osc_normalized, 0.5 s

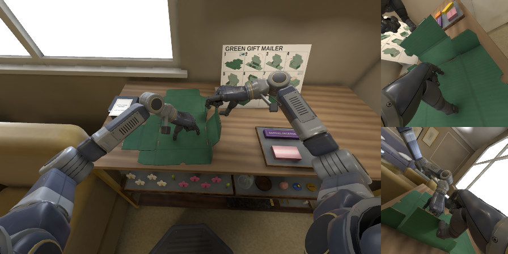R 523 -114 148, 1 54 -84, 2 84 54, 28, tips 16 17 106, 16 77 107, 6 44 74, -10 41 66, -21 39 60. L 515 -11 15, 1 -2 -100, -20 98 -2, 66, tips 17 10 123, 16 -98 126, 6 -44 75, -10 -40 66, -21 -39 60. Base. Head -3 50. Camera 108 -4 556, 64 -3 -77, -5 -100 0

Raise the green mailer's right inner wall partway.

[0.002, -0.286, -0.080, -0.057, 0.003, -0.054, 0.42, 0.000, 0.000, 0.000, 0.000, 0.000, 0.000, 0.000, 0.000, 0.000, 0.000, 0.000, 0.000, 0.000, 0.000, 0.000, 0.007, 0.055, 0.077, 0.000, 0.000, 0.000, 0.14, -0.017, -0.107, -0.039, -0.013, 0.068, -0.058, 0.000, 0.000, 0.000, 0.000, 0.000, 0.000, 0.000, 0.000, 0.000, 0.000, 0.000, 0.000, 0.000, 0.000]
